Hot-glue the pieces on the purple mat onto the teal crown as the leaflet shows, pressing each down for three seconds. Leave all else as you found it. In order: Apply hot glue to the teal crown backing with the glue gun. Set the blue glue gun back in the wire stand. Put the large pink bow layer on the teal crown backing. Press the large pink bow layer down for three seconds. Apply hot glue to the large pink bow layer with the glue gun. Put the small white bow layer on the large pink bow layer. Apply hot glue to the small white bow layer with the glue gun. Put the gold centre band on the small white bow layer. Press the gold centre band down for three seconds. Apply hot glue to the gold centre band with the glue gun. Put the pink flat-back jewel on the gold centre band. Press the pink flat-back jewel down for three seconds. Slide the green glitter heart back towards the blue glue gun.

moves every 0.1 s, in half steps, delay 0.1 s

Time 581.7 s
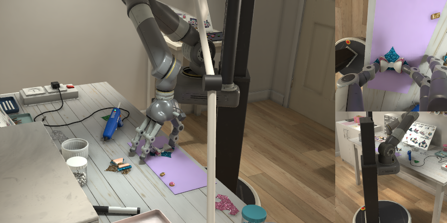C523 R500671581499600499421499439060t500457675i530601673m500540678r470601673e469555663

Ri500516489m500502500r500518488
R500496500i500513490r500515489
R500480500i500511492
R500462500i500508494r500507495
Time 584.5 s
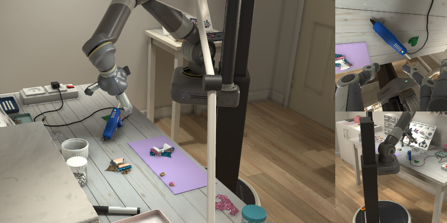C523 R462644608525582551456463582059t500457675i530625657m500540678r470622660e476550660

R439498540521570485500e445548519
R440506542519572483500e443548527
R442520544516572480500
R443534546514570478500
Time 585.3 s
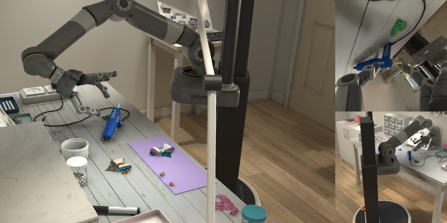C523 R439653625581558509532443576059t500457675i530625657m500540678r470622660e453571675

R490514508499516496500
Re495504513
hold
R500500502
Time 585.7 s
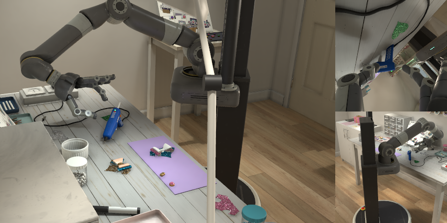C523 R437656627584555500538442572059t500457675i530625657m500540678r470622660e450574680

hold
hold
hold
R514512497
R527526494
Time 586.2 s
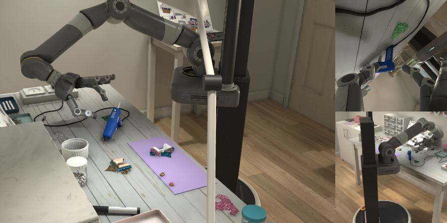C523 R437656627584555500538442572059t500457675i530625657m500540678r470622660e450574680

R533532493
R533532493
R533530493500498500500
R531524493
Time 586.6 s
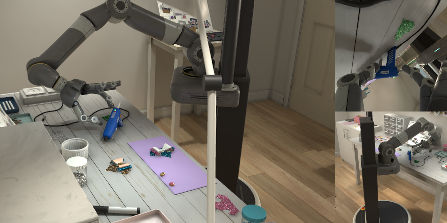C523 R444663625584555500538442572059t500457675i530625657m500540678r470622660e450573680

R523516495
R518508496
R518504496
R516504496
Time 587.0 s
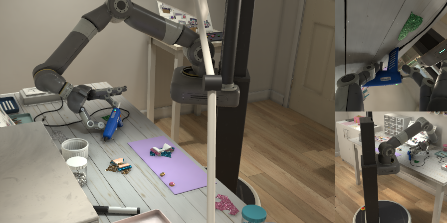C523 R449667624584555501537442573059t500457675i530625657m500540678r470622660e451573678

R510502498
hold
hold
Rt500504501m500496500r500503497
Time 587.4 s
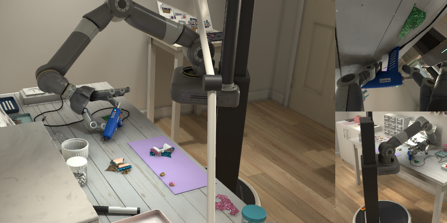C523 R452667623584555501537442573060t500457675i530625657m500540678r470622660e451572678

Rt500512500m500488500
Rm500488500
Rt500512500m500488500
Rt500503499i500499501m500496499
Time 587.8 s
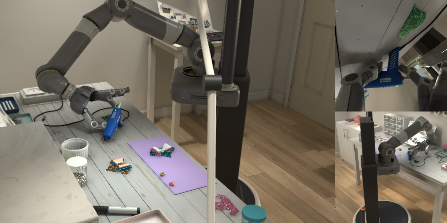C523 R451667623584555501537442573041t500466676i530625657m500530678r470621660e451572678

Rt500508498i500495504m500487496r500501499
Rt500516495i500493506m500476491r500498502
Rt500520493i500493506m500470488r500494505
Ri500492506m500472489r500493506
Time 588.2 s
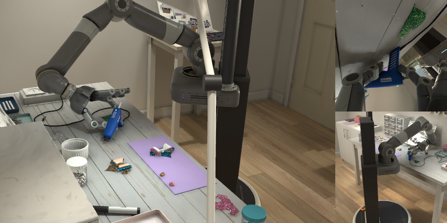C523 R451667623584555501537442573038t500467676i530620661m500528677r470619662e451572678

Rt500522493i500492506m500471489r500492506
Ri500492506m500473490r500494505
Ri500492505r500495504
Ri500492505r500497502
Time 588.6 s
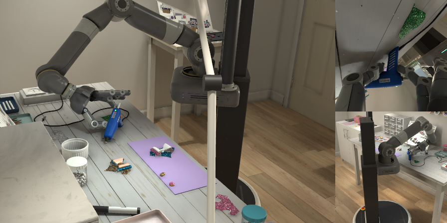C523 R452667623584555501537442572032t500469675i530611668m500525676r470611668e451572678

R500500500500500500500i500492505
Ri500492505m500475491r500499500
R500500500500500500500t500518494m500476492r500498501
Rt500517494i500496502m500478492r500497502
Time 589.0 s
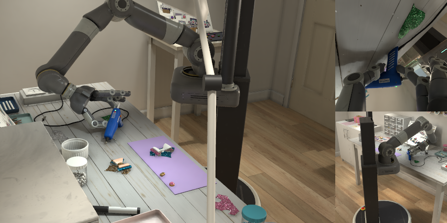C523 R451667623584555501537442572029t500471675i530602674m500523676r470607670e451571678

Rt500515494m500480493r500495503
Rt500515495m500481494
Rt500511497m500486496r500499501
Rt500504499m500495499r500502499
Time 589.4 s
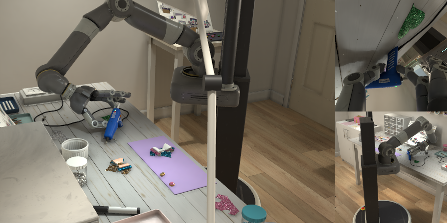C523 R452667623584555501537441572029t500471675i530599675m500523676r470603673e451571678

Rt500499500m500501500r500503498
Rt500498500m500502500
Rt500499499m500501499
Rt500499499m500501499r500502498
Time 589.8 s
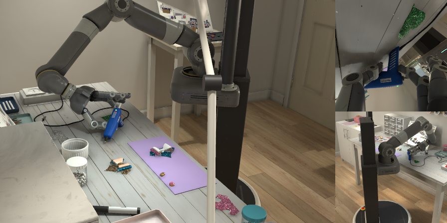C523 R451667623584555501537442572039t500466676i530599675m500528677r470601674e451572678

Rt500493499i500513493m500509500r500509494
Rt500492499i500516490m500512501r500519487
Rt500494500i500519487m500510501r500518488
Rt500498500m500504501r500514490
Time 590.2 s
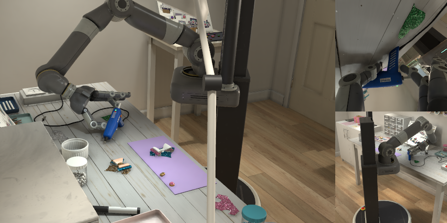C523 R451667623584555501537442572053t500460675i530611668m500537677r470609670e451572678

R496500501i500510492r500511491
R482492504i500505496r500508493
R465482508500498502500i500505496r500505496
R460472505497484507500i500505496r500504496
